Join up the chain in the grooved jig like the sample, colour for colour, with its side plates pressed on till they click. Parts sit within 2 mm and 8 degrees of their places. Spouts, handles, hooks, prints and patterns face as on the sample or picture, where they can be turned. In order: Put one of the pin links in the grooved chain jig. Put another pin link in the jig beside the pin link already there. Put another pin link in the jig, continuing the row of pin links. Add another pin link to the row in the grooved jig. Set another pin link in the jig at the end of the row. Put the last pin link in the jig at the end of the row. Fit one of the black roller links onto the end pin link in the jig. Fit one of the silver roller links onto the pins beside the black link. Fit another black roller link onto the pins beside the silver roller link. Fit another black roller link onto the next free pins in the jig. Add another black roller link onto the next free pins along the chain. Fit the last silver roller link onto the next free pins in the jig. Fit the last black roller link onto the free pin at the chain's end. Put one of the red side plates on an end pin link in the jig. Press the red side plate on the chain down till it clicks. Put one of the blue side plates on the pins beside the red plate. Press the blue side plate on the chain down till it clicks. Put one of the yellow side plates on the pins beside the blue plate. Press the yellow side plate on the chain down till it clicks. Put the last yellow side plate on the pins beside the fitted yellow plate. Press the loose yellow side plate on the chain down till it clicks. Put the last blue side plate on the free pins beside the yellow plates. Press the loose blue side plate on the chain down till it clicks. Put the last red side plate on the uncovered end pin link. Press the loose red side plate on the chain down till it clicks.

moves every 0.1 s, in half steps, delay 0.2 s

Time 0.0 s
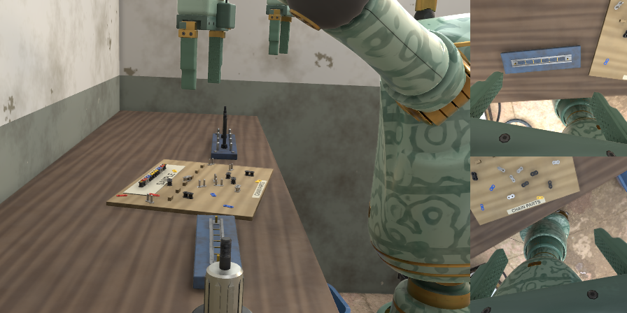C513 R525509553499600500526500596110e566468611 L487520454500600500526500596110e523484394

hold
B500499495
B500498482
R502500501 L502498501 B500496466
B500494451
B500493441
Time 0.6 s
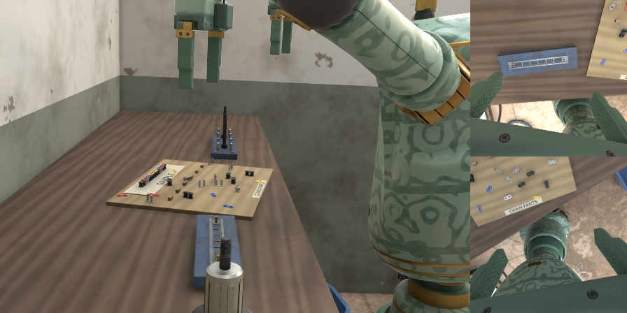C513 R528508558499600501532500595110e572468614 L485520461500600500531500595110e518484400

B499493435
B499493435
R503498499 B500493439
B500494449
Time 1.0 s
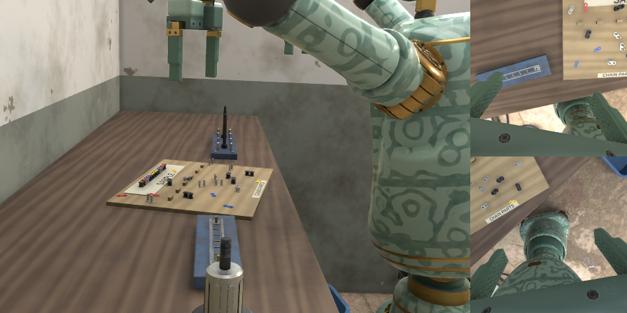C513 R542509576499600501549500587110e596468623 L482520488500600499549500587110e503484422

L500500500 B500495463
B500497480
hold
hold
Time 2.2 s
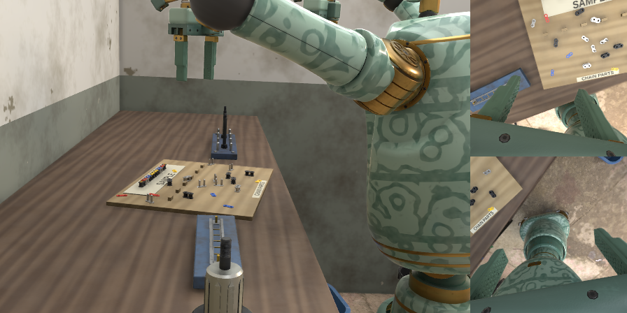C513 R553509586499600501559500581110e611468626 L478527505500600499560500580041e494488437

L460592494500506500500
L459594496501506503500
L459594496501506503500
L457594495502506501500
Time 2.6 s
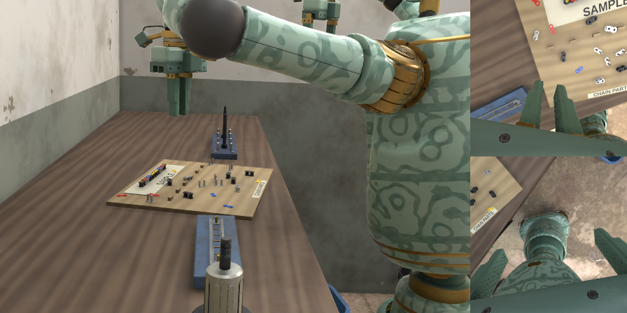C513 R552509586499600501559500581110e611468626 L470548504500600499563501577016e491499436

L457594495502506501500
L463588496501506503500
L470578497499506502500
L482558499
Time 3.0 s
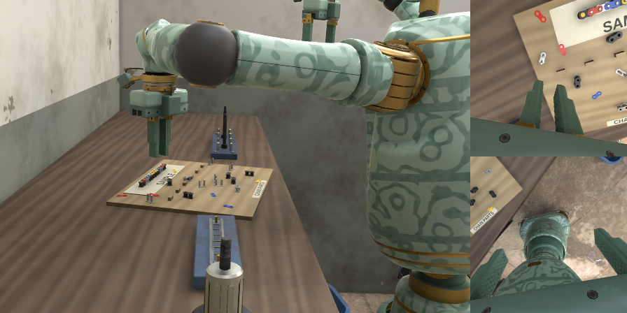C513 R552509586499600501559500581110e611468626 L462566503500600499567501575016e490508437

L493536501
L498514499502500501500
hold
hold
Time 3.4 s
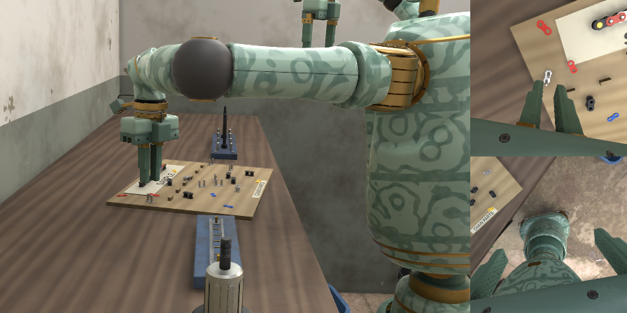C513 R552509586499600501559500581110e611468626 L459575503500600499568501574016e489512438

L500500500
hold
L500504500
L501510498
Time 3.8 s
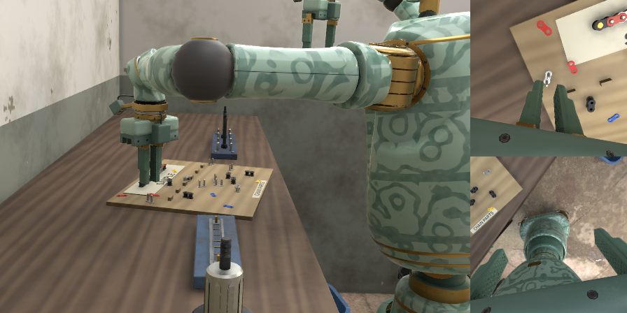C513 R552509586500600501559500581110e611468626 L459575503500600499568501574016e489512438

L501520498
L500526500
L500526500
L500522500
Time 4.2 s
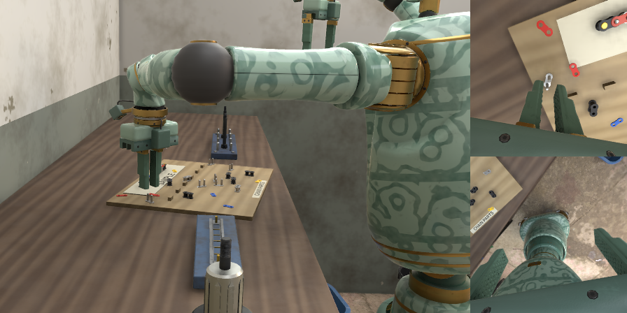C513 R552509586499600501559500581110e611468626 L459579503500600499568501574016e489513438

L503514499
L501506498
L500502500
hold
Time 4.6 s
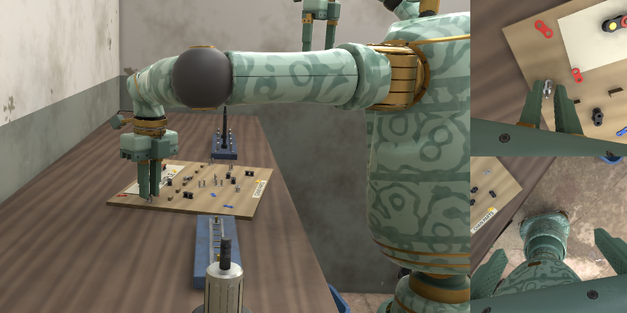C513 R552509586499600501559500581110e611468626 L459583503500600499568501574016e489515438

L500498500499500502500
L501498498499500502485
hold
hold
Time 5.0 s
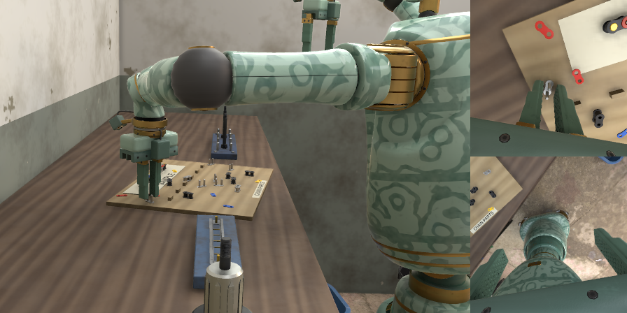C513 R552509586499600501559500581110e611468626 L459583503499600499568502574014e489515438

hold
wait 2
L502488501
L503474499
L507458488500506500500
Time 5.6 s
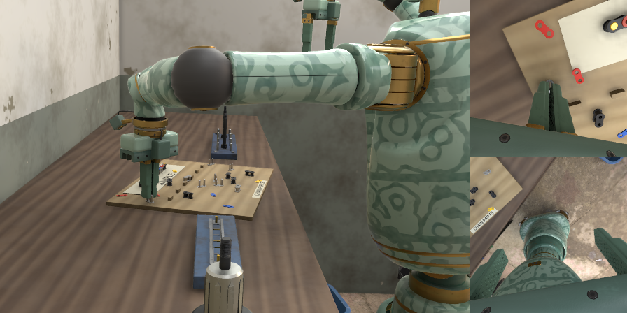C513 R552509586500600501559500581110e611468626 L459582503499600499568502574003e489515438

L516450472500514500500
L528460449500520500500
L538480427498524499500
L545494415499526497500
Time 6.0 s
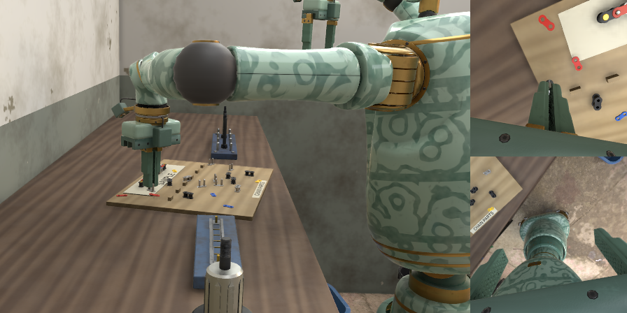C513 R552509586500600501559500581110e611468626 L462573497498600499574502567003e492512431

L549498411499528497500
L551500407498528499500
L550500406498528499500
L549502408500526500500
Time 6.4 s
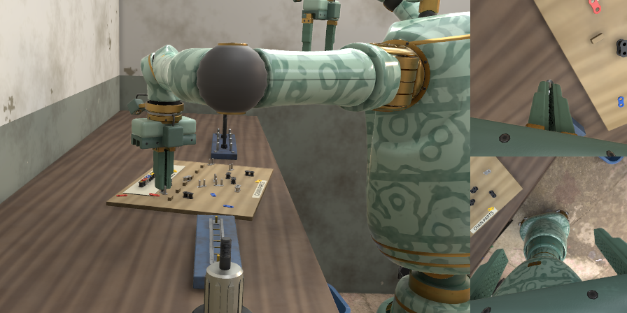C513 R552509586500600500559500581110e611468626 L473572478499600499586501551003e505513413

L550502409500526500500e590510433
L551500407498528499500e594516442
L549500408499528497500e603518447
L549500408498526499500e607518456
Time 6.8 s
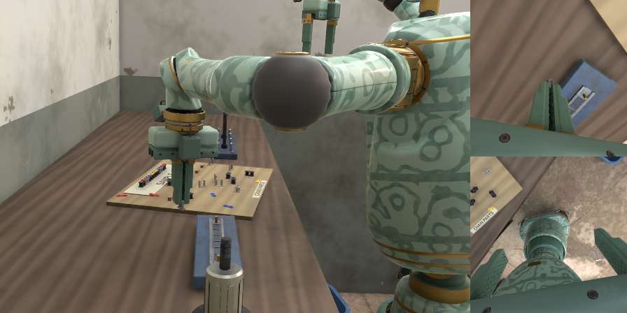C513 R552509586500600501559500581110e611468626 L482572461498600500594502535003e525516399

L550502409498526499500e607522468
L545502420498524499500
L537504429500522500500
L524508452498516499500
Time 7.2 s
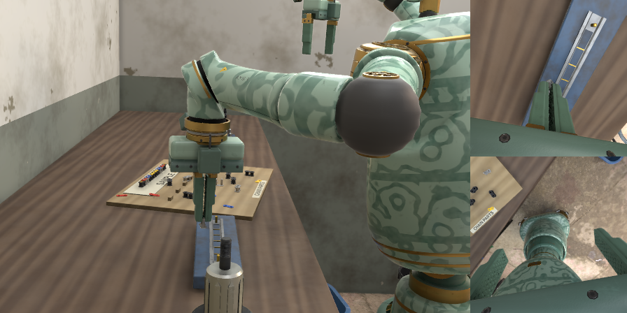C513 R552509586499600501559500581110e611468626 L493572441499600500599501515003e548520391

L514512476498508499500
L505510491
hold
hold
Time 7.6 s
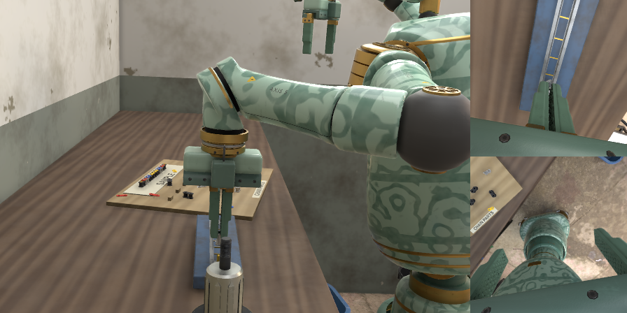C513 R553508586499600501559500581110e611468626 L497574432499600499600501505003e556522390

hold
L500502500e499512502
L498506499e496512503
L498508499
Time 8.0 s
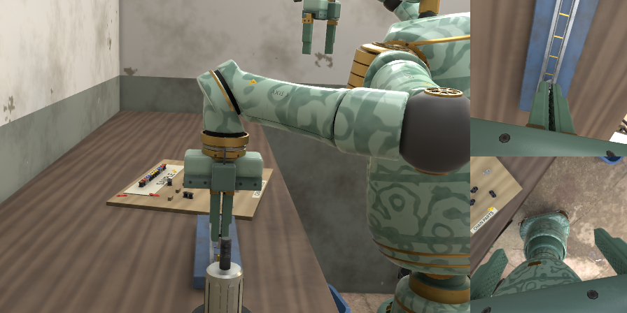C513 R552508586499600501559500581110e611468626 L497575432499600499600501505003e556523390

L498510499
L498514499
L499516502
L499512502
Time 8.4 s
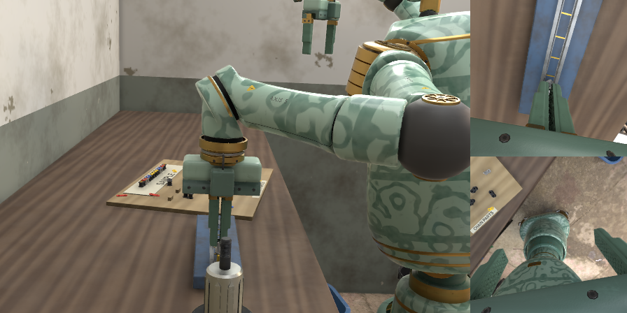C513 R553509586500600501559500581110e611468626 L497577432499600499600501505003e556524391

L500508500
L504504497
L505504496
hold
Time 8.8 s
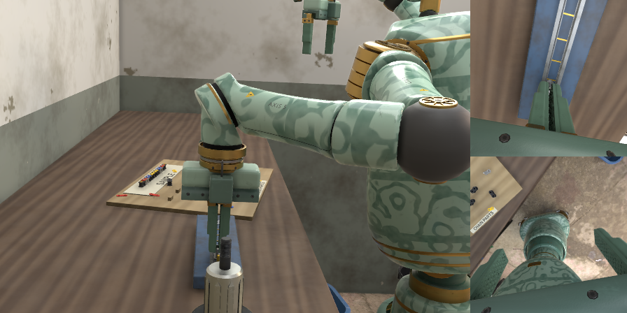C513 R553508586499600501559500581110e611467626 L497579432499600499600501505003e556525391

hold
L505504496
hold
hold
L504502497
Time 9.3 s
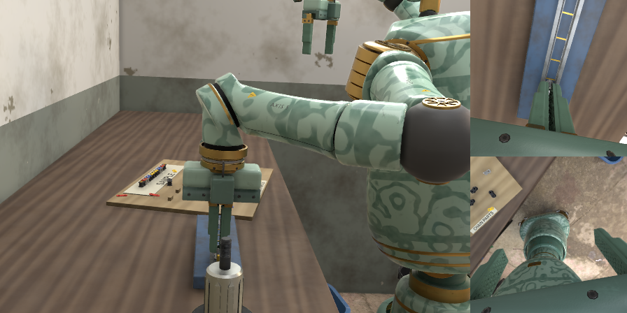C513 R552509586500600501559500581110e611468626 L497579432499600499600501505003e557525391

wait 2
L499502502
L495500504
L495500504501500498500
hold
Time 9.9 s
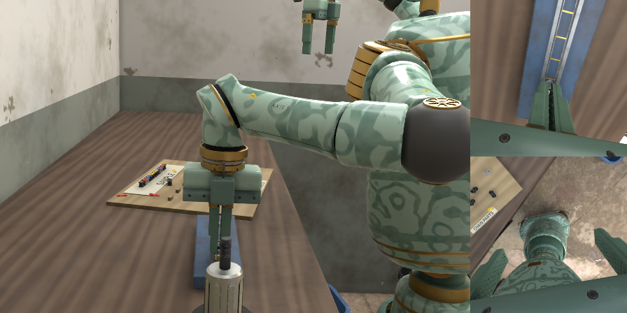C513 R553508586499600501559500581110e611468626 L497579432499600499600501505003e556524391

hold
L501500503
L503500502
hold
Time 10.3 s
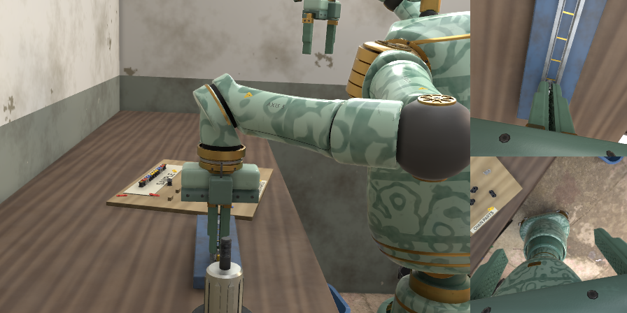C513 R553508586499600501559500581110e611468626 L497579432500600499600500505003e555524391

hold
L504500505
hold
L503500506
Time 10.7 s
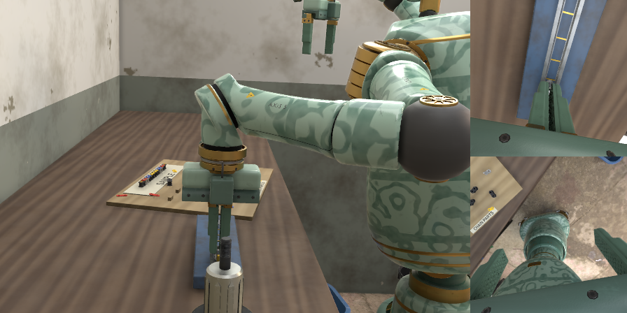C513 R552508586499600501559500581110e611468626 L497579432499600499600501505003e556524391

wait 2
L500500504
L497500505
L495500504
Le499510502
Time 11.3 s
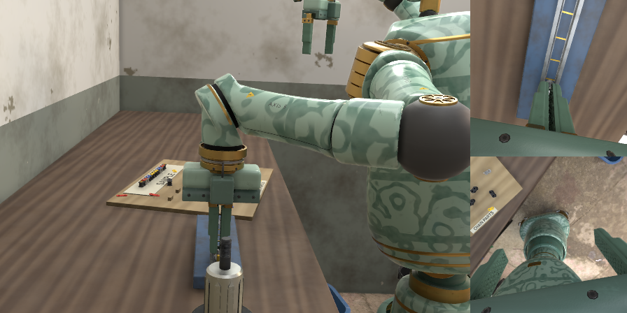C513 R553508586499600501559500581110e611468626 L497579432500600499600500505003e555524391

hold
hold
L502500505
L504500505
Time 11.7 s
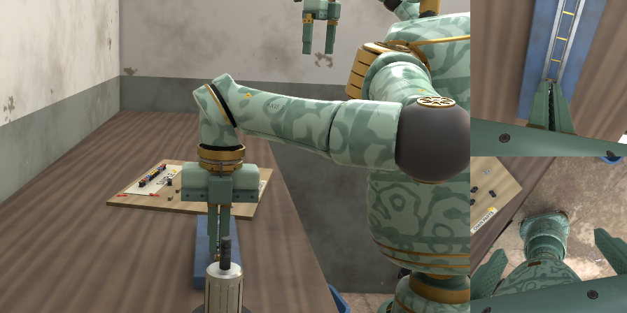C513 R553508586499600501559500581110e611468626 L497579432501600499600500505003e555524391

hold
hold
hold
L503500506
L505500507
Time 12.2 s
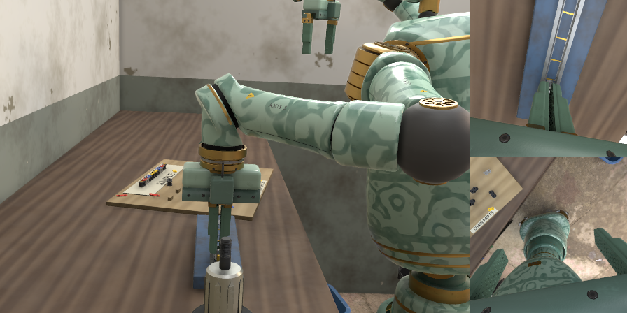C513 R552508586499600501559500581110e611468626 L497579432499600499600501506003e556525391

hold
hold
L505488507
L503474506
L501464503
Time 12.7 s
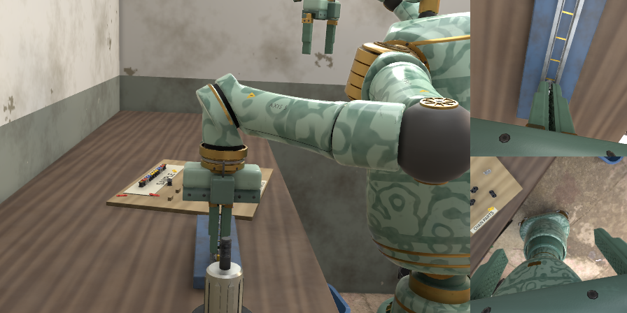C513 R552509586500600501559500581110e611468626 L497578433500600499600500505003e556524391

L499468497
L498488495e500502500
L498508495
L499510497
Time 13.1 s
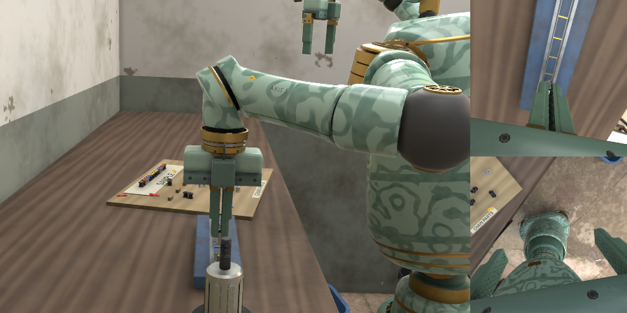C513 R552508586499600501559500581110e611468626 L497573432500600500600500505003e556522390

L500504500
hold
hold
L500502500
L500508500
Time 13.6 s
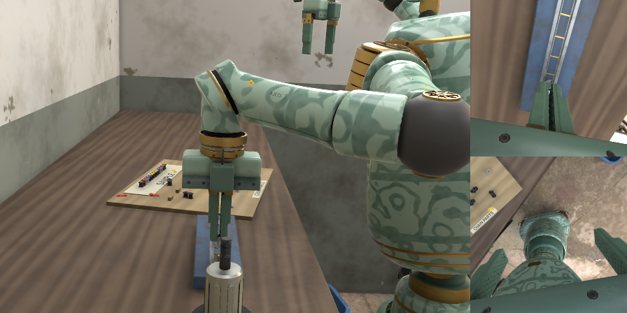C513 R552509586500600501559500581110e611468626 L497574432500600500600500505003e556523390

L501510498501500498500
L501510498
L499512502
L499516502
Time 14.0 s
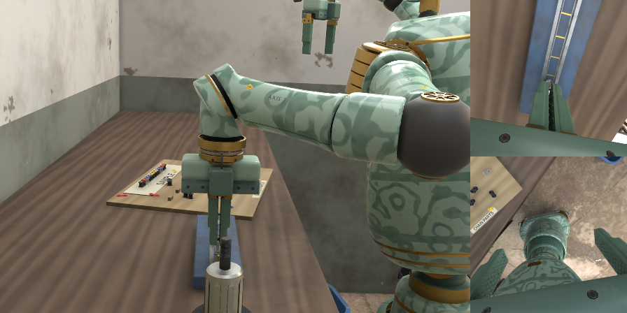C513 R552509586499600501559500581110e611468626 L497576432501600500600499505003e555523391

L500514500
L500508500
L503504499
L504504497
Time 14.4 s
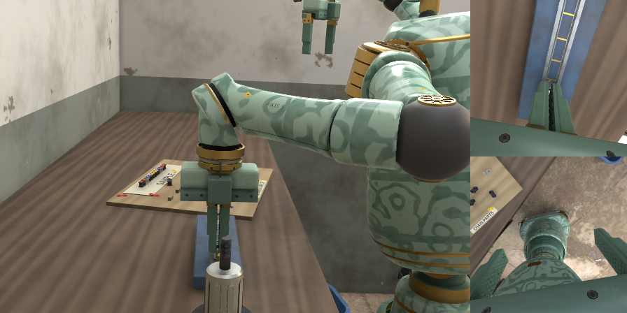C513 R553508586499600501559500581110e611468626 L496579432501600500600499505003e555524391

hold
L504504497
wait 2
L504504497
L505506496
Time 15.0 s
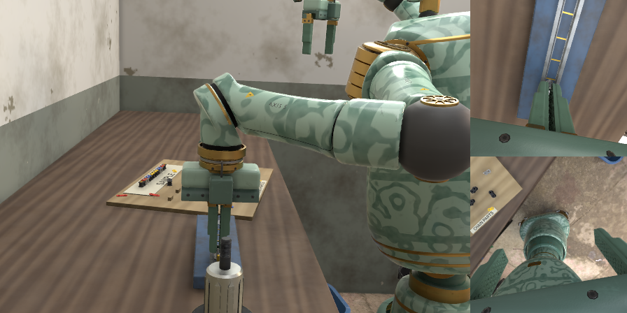C513 R553509586499600501559500581110e611468626 L497579432500600500600500505003e556524391

hold
L504502497
hold
hold
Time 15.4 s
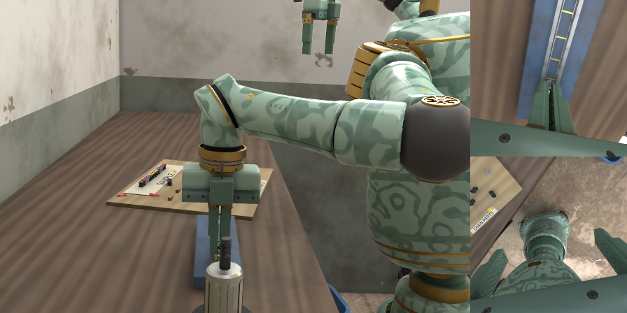C513 R552509586500600501559500581110e611468626 L497579432500600500600500505003e556524391

L504502497499500497513
hold
L501502498500500500500
hold
L502498501
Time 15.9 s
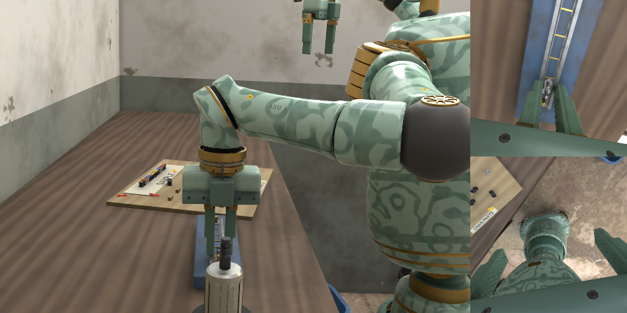C513 R552508586499600501559500581110e611468626 L497580431501600500600499505016e556524391

hold
hold
hold
L500486500e500502500
L500472504
